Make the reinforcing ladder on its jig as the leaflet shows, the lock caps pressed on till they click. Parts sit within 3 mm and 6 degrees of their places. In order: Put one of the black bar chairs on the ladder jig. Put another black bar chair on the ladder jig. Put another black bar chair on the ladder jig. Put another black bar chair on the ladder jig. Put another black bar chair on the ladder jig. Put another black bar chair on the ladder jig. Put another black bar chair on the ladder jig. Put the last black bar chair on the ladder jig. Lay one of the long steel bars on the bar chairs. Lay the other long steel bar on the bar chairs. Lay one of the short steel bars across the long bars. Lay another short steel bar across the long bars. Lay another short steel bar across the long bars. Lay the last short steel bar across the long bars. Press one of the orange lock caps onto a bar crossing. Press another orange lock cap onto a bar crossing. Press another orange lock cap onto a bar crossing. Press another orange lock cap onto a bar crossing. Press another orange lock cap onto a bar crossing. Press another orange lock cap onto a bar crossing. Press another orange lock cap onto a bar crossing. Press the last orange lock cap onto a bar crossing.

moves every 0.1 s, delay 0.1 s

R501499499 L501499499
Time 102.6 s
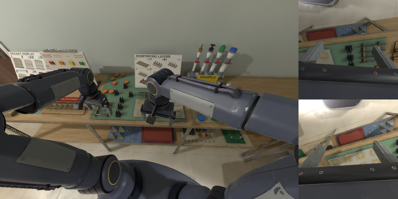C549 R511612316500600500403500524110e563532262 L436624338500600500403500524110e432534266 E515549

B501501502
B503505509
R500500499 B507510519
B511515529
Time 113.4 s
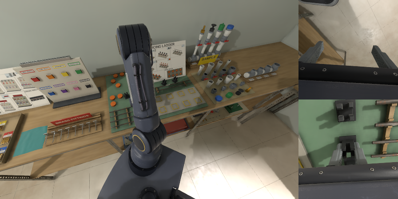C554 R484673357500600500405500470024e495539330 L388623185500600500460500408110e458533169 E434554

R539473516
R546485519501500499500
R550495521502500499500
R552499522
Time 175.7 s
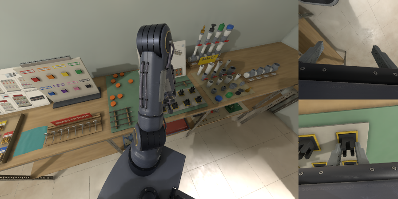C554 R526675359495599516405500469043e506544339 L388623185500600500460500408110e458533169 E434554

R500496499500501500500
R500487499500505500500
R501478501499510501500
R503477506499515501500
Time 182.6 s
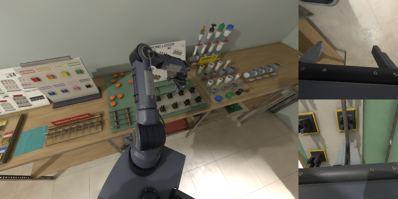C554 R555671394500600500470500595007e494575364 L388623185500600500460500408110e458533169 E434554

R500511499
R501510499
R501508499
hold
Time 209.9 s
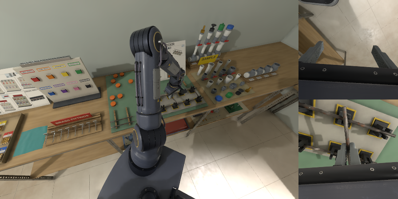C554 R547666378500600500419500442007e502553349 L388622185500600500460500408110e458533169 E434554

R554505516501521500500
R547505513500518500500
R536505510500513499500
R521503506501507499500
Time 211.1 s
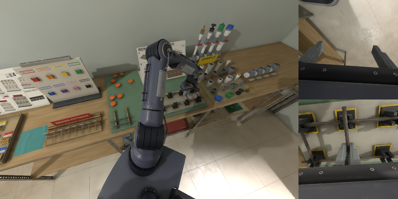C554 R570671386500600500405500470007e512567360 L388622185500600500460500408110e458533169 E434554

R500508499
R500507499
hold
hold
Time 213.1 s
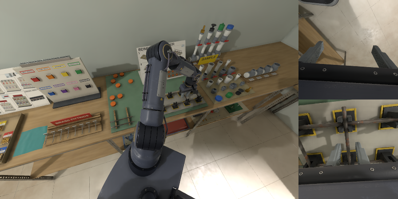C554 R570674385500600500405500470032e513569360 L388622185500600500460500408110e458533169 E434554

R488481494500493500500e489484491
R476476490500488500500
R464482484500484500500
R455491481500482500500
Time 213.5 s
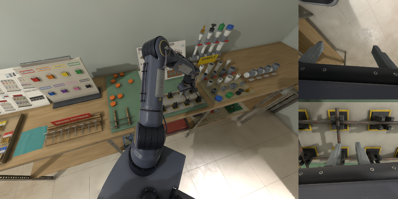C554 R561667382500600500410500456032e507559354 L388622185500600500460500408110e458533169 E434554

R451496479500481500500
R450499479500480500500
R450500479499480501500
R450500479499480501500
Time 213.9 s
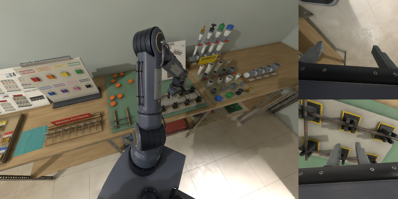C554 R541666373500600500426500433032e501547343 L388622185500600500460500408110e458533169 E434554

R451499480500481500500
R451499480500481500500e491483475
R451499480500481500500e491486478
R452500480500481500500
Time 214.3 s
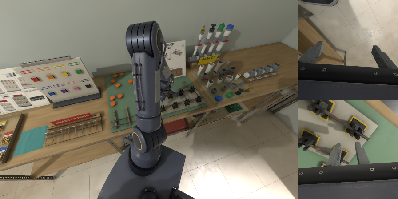C554 R520666365501600500448501415032e498540332 L388623185500600500460500408110e458533169 E434554

R451500479500481501500
R451500479499480501500
R451499480499480500500
R451499480500481500500
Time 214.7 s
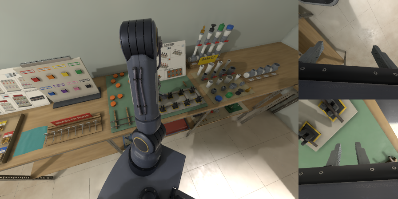C554 R500666356500600500474500404032e495536325 L388623185500600500460500408110e458533169 E434554

R450499480500481501500
R451500479500481501500
R451501479500480501500
R451502479500480500500e472502487
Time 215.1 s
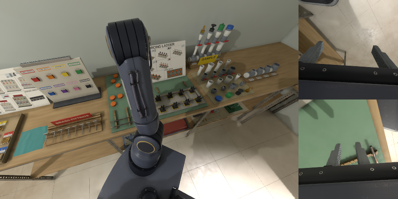C554 R480667347500600500501500400032e487535320 L388623185500600500460500408110e458533169 E434554

R452503480500481500500e470504488
R454505482500482501500e471505490
R462506485499485501500
R476505490499490501500
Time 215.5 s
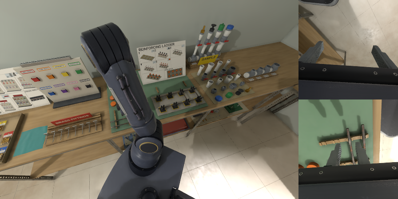C554 R462669340501600500526500403032e475537315 L388623185500600500460500408110e458533169 E434554

R489502495500495501500
hold
hold
hold
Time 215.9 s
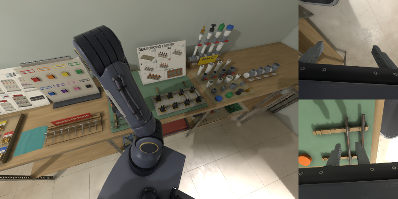C554 R459669339500600500530500405032e473538315 L388623185500600500460500408110e458533169 E434554

hold
hold
hold
R501500501
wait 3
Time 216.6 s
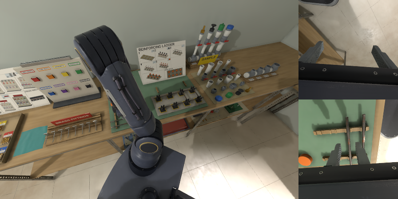C554 R458669339500600500530500405032e473538315 L388623185500600500460500408110e458533169 E434554

R498508498
R494516497
R491522497
R491523496
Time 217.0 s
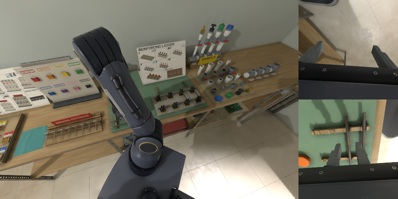C554 R457674338500600500530500405032e467541318 L388623185500600500460500408110e458533169 E434554

R493519497
R495513498
R497506498
hold
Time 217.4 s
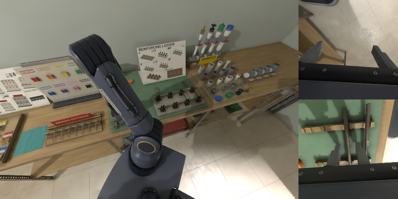C554 R454681337500600500530500405032e462546322 L388623185500600500460500408110e459533169 E434554

hold
R501499500499499500468
hold
R501499500500500500500
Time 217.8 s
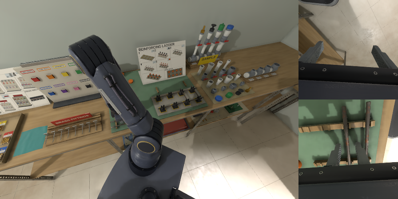C554 R454681337500600499531499405029e462546322 L388623185500600500460500408110e458533169 E434554

hold
hold
hold
R501497500
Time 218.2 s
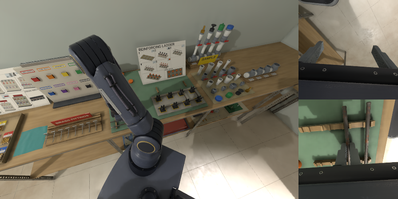C554 R454681337500600500531500405007e462546322 L388623185500600500460500408110e458533169 E434554

R503483501
R508468503500501500500
R518463507500508500500
R527469511500516500500
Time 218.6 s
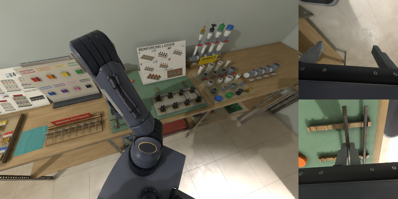C554 R457671339500600500527500404007e471539316 L388623185500600500460500408110e459533169 E434554

R535481515500520500500
R541490517500520499500
R544496518500521499500e518498507
R544499518500520499500e515500510
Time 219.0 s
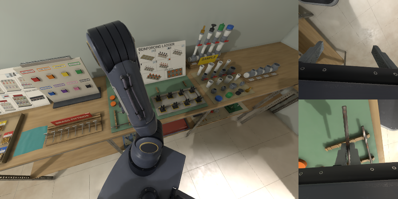C554 R472665345500600500498500400007e483535316 L388623185500600500460500408110e458533169 E434554

R544500518500520500500e515501512
R544500518500521500500e517501513
R544500518501521500500
R544500519501520499500
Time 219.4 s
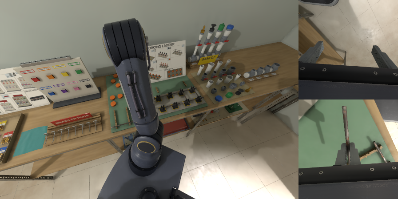C554 R490666353499600500469499405007e490535321 L388623185500600500460500408110e458533169 E434554

R544499519500520499500
R543499518500520500500
R543500518500520500500
R543500517500520500500
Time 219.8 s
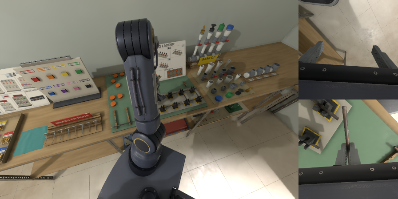C554 R508665361499600500443499418007e495538328 L388623185500600500460500408110e458533169 E434554

R543500518500520499500
R543499518500521499500
R543500518500520500500e500515523
R543501517501520500500
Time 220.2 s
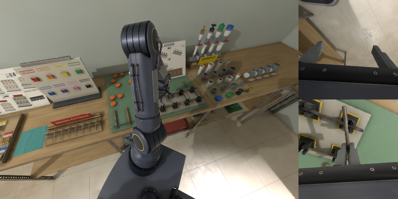C554 R525666369500600499422499438007e496542336 L388623185500600500460500408110e458533169 E434554

R544503518501521500500
R542504517500520499500
R539506516500518499500
R532506513500515500500
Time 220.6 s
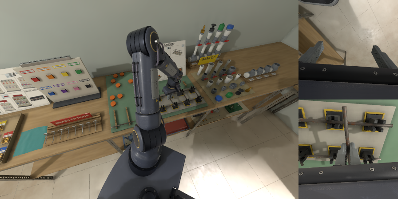C554 R542667376500600499408500462007e498551347 L388622185500600500460500408110e458533169 E434554

R519503507501509500500
R507500502
hold
R500499499500500500500
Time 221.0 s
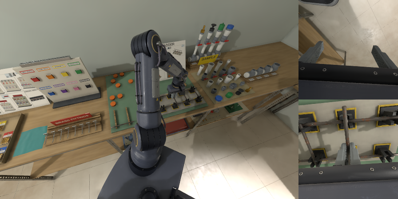C554 R547668378500600500405500469007e500554350 L388622185500600500460500408110e458533169 E434554

R500500499
R500504499
R500508499
R501509499
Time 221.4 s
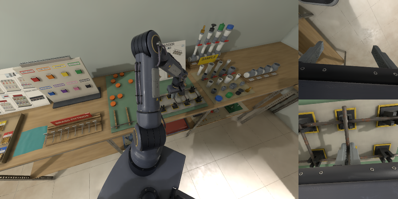C554 R547670378500600500405500469007e500555351 L388622185500600500460500408110e458533169 E434554

R501509499
R500508499
R500507499
hold
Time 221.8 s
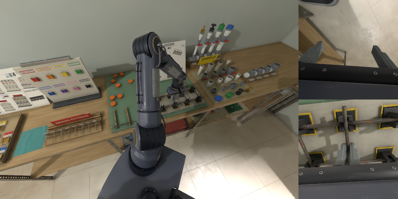C554 R547674378500600500405500469007e500557353 L388622185500600500460500408110e458533169 E434554

hold
hold
R500500500500501500525
hold
R500500499500500500500
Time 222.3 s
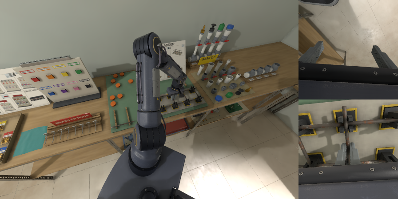C554 R547674378500600500405500470007e500558353 L388622185500600500460500408110e458533169 E434554

hold
hold
hold
R497493498500497500500
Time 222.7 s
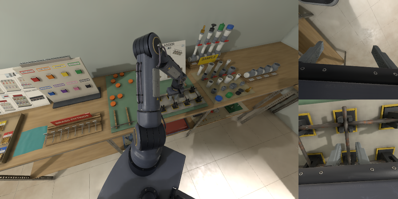C554 R547674378500600500405500470032e500558353 L388622185500600500460500408110e458533169 E434554

R491482495500493500500
R482477489500488500500
R473481483500484500500e491474473
R467490480500482500500
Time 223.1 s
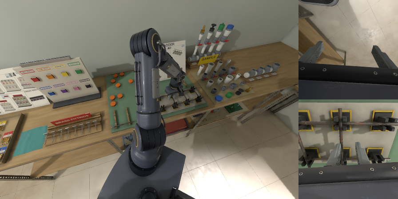C554 R540667374500600500410500455032e498549345 L388622185500600500460500408110e458533169 E434554

R464496479500481500500
R463498478500480500500
R463499479500481500500
R463500479500481500500
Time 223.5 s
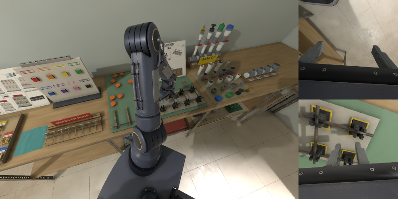C554 R525666365501600500426501433032e497541334 L388623185500600500460500408110e458533169 E434554

R464500479499481501500
R463499478499480501500
R464499479500481500500
R464500479500481500500e494493484
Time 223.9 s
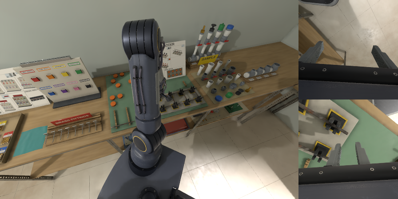C554 R510666357500600500448500415032e497537326 L388623185500600500460500408110e458533169 E434554

R464500479500481500500e491494486
R464500479500481500500e490495487
R464499479500481501500e490495487
R463499478499481501500e488497487
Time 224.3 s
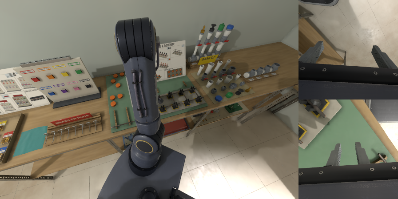C554 R495666348500600500473500404032e493534320 L388623185500600500460500408110e458533169 E434554

R464499479500481500500
R464500479500481500500
R464501479500481501500
R464503479500481501500
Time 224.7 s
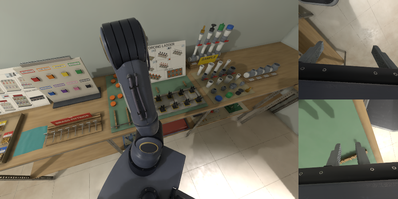C554 R479666339500600500500500400032e486534315 L388623185500600500460500408110e458533169 E434554

R464504479500481500500
R467505481499483500500
R469505483499484501500
R479504488499488501500
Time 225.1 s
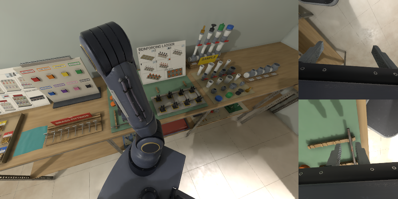C554 R466669331501600500525500403032e477535312 L388623185500600500460500408110e458533169 E434554

R490502494500494501500
hold
hold
R501499500
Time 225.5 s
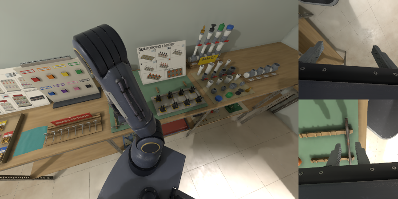C554 R463669329500600500530500405032e476536311 L388623185500600500460500408110e458533169 E434554

hold
R498504499
R495512498
R492520498
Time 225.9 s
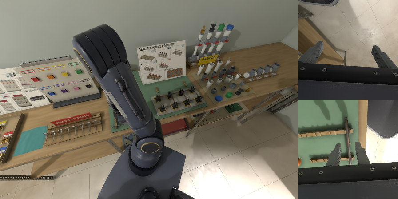C554 R461671329500600500530500405032e473537313 L388623185500600500460500408110e458533169 E434554

R490523497500499500500
R490521497
R492516497
R496510498
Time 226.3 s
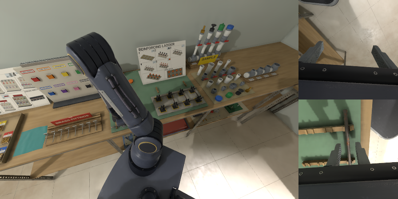C554 R458680328500600500531500405032e464544319 L388623185500600500460500408110e459533169 E434554

hold
hold
hold
R501500500500500500468
